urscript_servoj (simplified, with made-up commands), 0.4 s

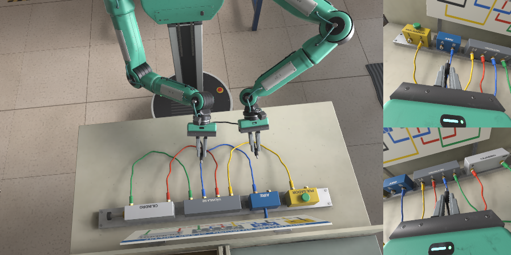R joints 25 -2 -45 94 -27 -78 -129, 660 22 149, 82 -9 -57, -11 -99 0, 12. L joints 91 41 -131 110 8 -60 -62, 655 237 142, 82 4 -57, 6 -100 0, 12. Torso joints 820. Base. Camera 1094 -1 1326, -42 -1 -91, 8 100 -4
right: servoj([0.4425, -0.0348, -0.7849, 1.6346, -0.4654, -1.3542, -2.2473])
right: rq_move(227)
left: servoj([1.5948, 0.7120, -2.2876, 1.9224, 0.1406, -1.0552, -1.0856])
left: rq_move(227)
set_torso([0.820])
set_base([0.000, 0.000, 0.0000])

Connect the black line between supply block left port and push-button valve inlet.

right: servoj([0.5544, -0.1583, -0.8221, 1.3874, -0.4297, -1.2384, -2.2353])
right: rq_move(254)
left: servoj([1.5177, 0.7974, -2.1612, 1.8020, 0.1244, -0.8600, -1.2553])
left: rq_move(255)
set_torso([0.823])
set_base([0.000, 0.000, 0.0002])
